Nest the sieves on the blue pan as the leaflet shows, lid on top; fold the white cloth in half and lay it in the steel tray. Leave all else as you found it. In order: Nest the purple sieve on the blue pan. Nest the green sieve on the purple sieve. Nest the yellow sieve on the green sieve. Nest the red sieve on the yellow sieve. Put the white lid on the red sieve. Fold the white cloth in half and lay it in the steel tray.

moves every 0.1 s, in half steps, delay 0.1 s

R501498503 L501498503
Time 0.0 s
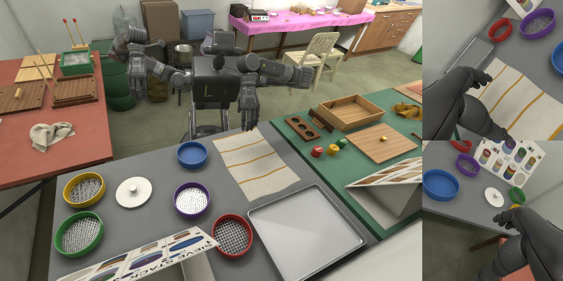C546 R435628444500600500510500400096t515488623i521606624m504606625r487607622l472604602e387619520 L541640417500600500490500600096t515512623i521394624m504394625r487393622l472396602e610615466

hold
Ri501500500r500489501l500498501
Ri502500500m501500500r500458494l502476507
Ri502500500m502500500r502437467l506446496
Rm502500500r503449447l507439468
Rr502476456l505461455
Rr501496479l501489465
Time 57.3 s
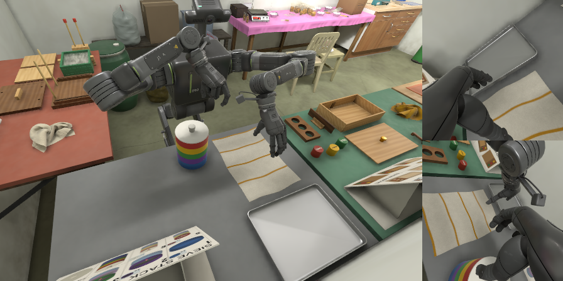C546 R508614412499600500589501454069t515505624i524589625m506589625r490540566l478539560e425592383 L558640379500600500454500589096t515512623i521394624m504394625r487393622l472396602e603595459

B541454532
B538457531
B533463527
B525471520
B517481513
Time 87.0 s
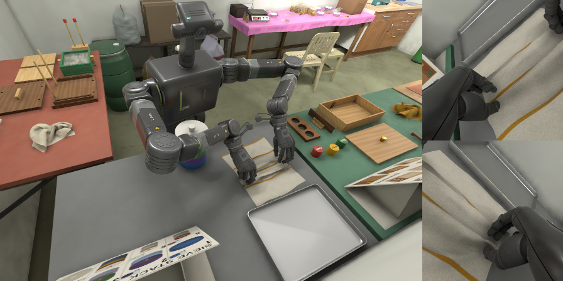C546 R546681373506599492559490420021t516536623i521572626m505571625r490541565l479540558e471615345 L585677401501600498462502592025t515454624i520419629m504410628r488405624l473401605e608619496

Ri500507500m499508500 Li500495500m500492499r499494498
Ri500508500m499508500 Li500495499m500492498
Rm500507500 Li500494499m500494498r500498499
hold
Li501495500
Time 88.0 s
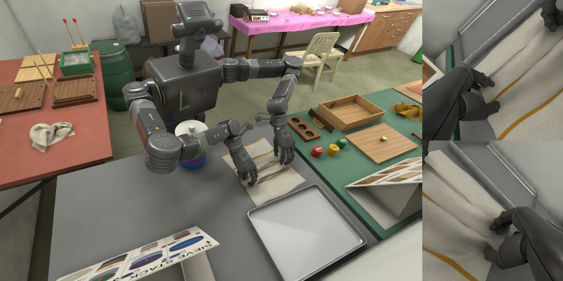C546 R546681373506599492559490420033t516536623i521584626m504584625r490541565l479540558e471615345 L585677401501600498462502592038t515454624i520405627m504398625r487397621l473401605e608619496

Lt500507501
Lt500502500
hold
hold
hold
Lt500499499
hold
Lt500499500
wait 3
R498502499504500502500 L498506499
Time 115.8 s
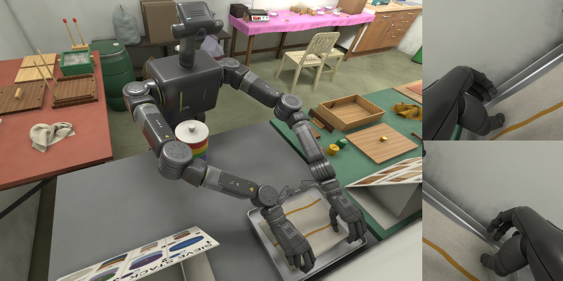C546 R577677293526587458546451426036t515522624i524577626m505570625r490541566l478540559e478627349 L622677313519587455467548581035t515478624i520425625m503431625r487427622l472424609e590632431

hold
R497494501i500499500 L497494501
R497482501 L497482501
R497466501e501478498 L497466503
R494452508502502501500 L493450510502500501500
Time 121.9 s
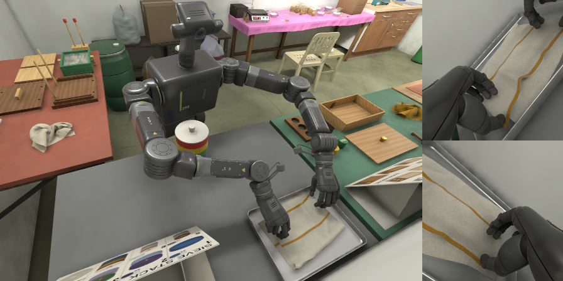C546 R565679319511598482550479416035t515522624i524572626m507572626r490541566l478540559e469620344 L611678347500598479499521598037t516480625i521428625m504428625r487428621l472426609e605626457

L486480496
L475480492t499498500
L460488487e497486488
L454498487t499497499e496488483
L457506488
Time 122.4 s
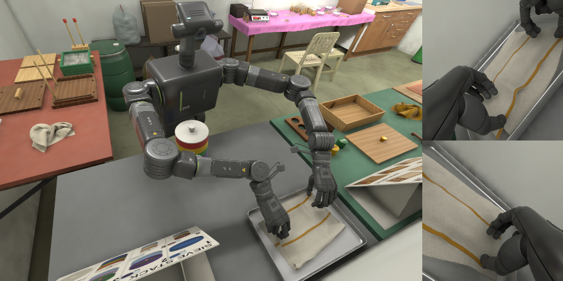C546 R565678319511598482550479416035t515522624i524572626m507572626r490541566l478540559e469620344 L605676345500598478499522598037t516480625i521428625m504428625r487428621l472426609e605623456

L470512494
L482514497t499500500
L492514499
L496510500
L497504501
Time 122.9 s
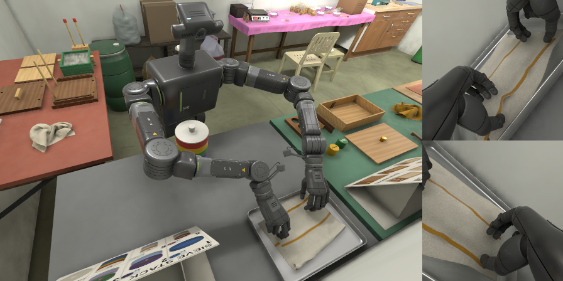C546 R565678319511598482550479416035t515522624i524572626m507572626r490541566l478540559e469620344 L600679343500598478499522598035t515478624i521428625m504428625r487427621l472426609e605623454

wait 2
R496504500
R492502499
R486502498e493494497
R479502498 Lt501501501
R472502499
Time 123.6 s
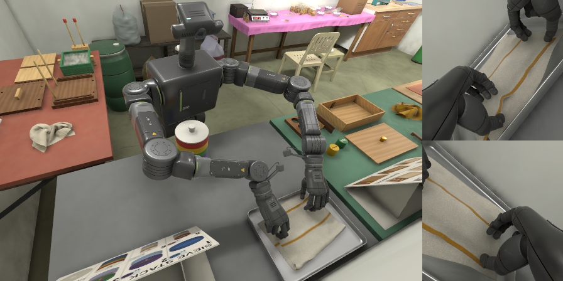C546 R564678318511598482550479416035t516522625i524572626m507572626r490541566l478540559e468619343 L600679343500598478499522598035t515478624i521428625m504428625r487428621l472426609e604624454

R470502500
R471502496
R477502497t497496500
R481502498
R486502498 Lt499503500
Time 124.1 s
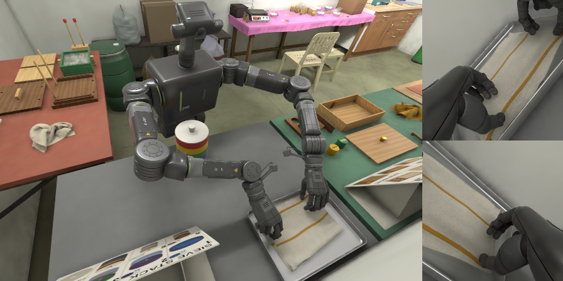C546 R559678318511598482550478416035t517522625i524572626m507572626r490541566l478540559e463619341 L600679343500598478499522598034t516477625i521428625m504428625r487428621l472426609e604623454

Rt496497500
Lt499504500
R496502500t496498500 L499504502
Rt496498500
Lt499504500
Rt496498500 L499504502
R496498500 L499500502t498504500
R496480500 L499480502t498505501
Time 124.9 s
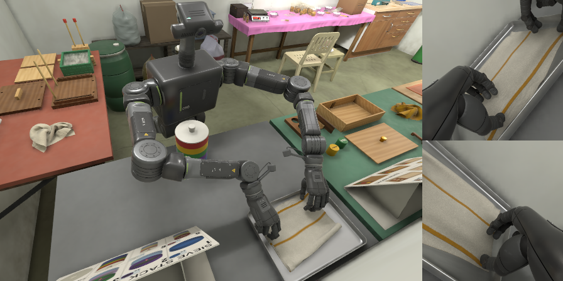C546 R557678318511598482550479416036t515521624i524572626m507572626r490541566l478540559e462619341 L600679343500598478499522598034t516477624i521428625m504428625r487427621l472426609e604624454

R497454503498500499500 L500456504498498499500
R497426516494500498500t501500500e496460500 L505426513494490499500t500501500
R497412532491500496500t503502500e497452503 L511412524489480500500t501497500
R500410541488498493500e498454504 L517408531486472498500
R500416546486498492500e502462505 L518414534484470497500
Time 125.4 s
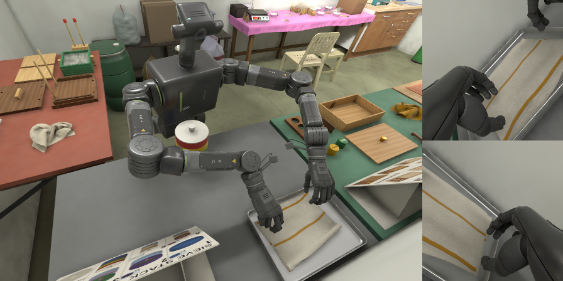C546 R557666320513597479549475417037t513520624i524572626m507572626r490541566l478540559e460612341 L602667345502597475492525596038t514481624i521428625m504428625r487428621l472426609e606618459

R500424546486498492500e506466507 L518422534485468496500
R499430543486500492500e505464509 L517428531486468496500
R498446534490500493500 L513444525488474497500
R498462525493500497500 L509460519493482497500
R499480513496500498500 L502478510
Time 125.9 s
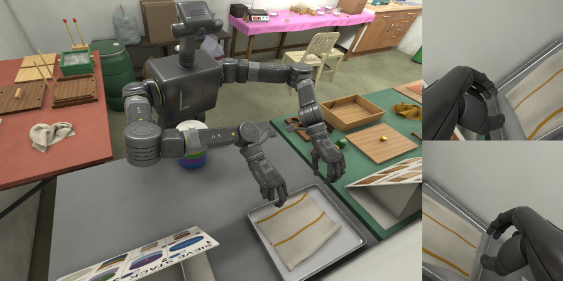C546 R557647331519593468548462421036t515521624i524572626m507572626r490541566l478540559e460602342 L607648353513592464469538587036t515479625i521428625m504428625r487427621l472426609e608613469

R498492504 L499490502498498499500
hold
L497500501500500500500
hold
L498508488504498502500
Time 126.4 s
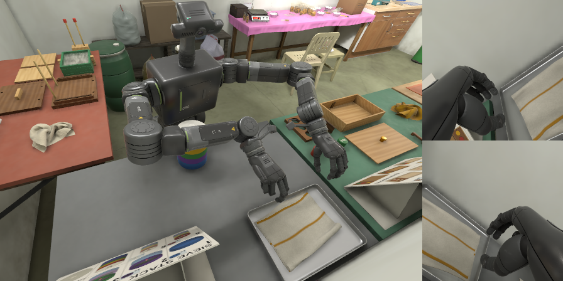C546 R558645332520592466548461421036t515521624i524572626m507572626r490541566l478540559e461601343 L608645354515592463465540585036t515479625i521428625m504428625r487428621l472426609e608613470

L503522468509496504500
L508538447517494507500
L512550431522490509500
L513556425524490510500e466500392
L511558422524490510500
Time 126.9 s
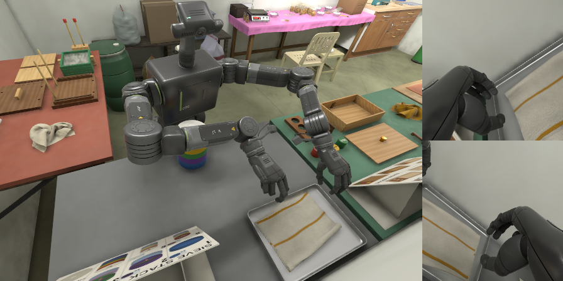C546 R558645332520592466548461421036t515521624i524572626m507572626r490541566l478540559e461601343 L610654343511596476459527587036t515479625i521428625m504428625r487427621l472426609e605614458

L513558425524490510500
L512562427522490509500
L509562443517490507500
L504558465511494505500
L504546486
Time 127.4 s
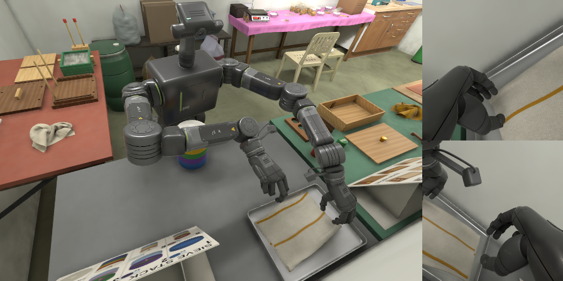C546 R558645332520592466548461421036t515521624i524572626m507572626r490541566l478540559e461601342 L613671326503600495450506587036t515479625i521428625m504428625r487427621l472426609e591618430

L502534496
L499526502
L497522501
L497516501
hold
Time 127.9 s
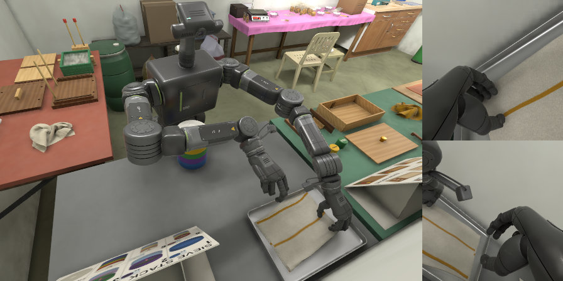C546 R558645332520592466548461421036t515521624i524572626m507572626r490541566l478540559e461601342 L614679325503600496450505586036t515479625i521428625m504428625r487428621l472426609e587624426

hold
L497496501
L497478501
L498456504
L497434516496500498500e521464522
L496426531491502496500e539458545
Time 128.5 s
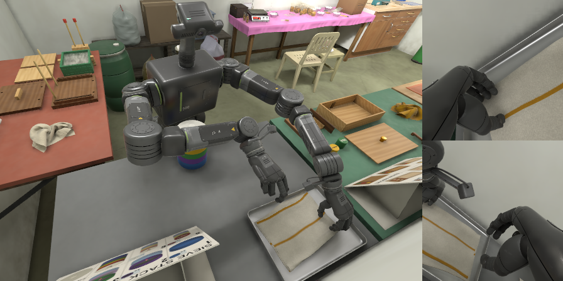C546 R558645332520592466548461421036t515521624i524572626m507572626r490541566l478540559e461601342 L614676325503600496450505586036t515479625i521428625m504428625r487428621l472426609e588622426

L493418551485506494500
L489420567482510490500
L489420578481512490500
L489426578480512491500
L490438565483510493500
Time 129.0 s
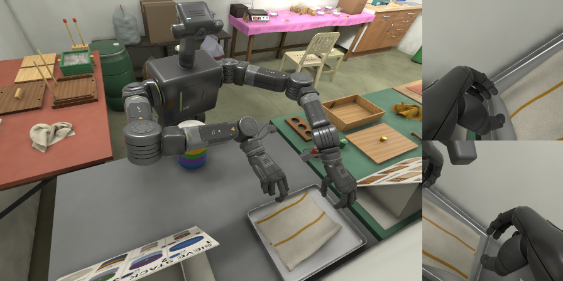C546 R558645332520592466548461421036t515521624i524572626m507572626r490541566l478540559e461601342 L612656337509598483456519588036t515479625i521428625m504428625r487428621l472426609e601613446

L490456548487508494500
L493476525
hold
hold
L497498501500500500500
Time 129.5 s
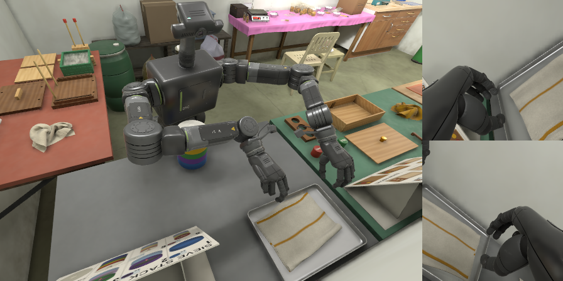C546 R558645332520592466548461421036t515521624i524572626m507572626r490541566l478540559e461601342 L611647347512596473462529588036t515479625i521428625m504428625r487428621l472426609e606611460

hold
hold
hold
hold
hold
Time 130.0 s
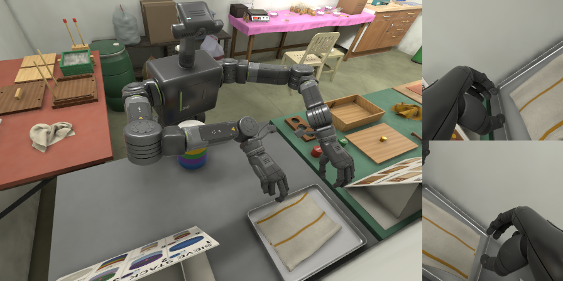C546 R558645332520592466548461421036t515521624i524572626m507572626r490541566l478540559e461601342 L611647347512596473462529588036t515479625i521428625m504428625r487428621l472426609e606611461

hold
hold
hold
hold
hold
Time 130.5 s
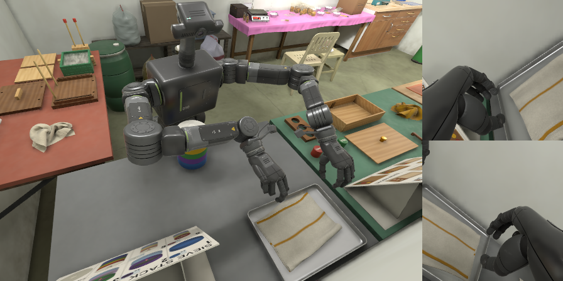C546 R558645332520592466548461421036t515521624i524572626m507572626r490541566l478540559e461601342 L611647347512596473462529588036t515479625i521428625m504428625r487427621l472426609e606611461

done
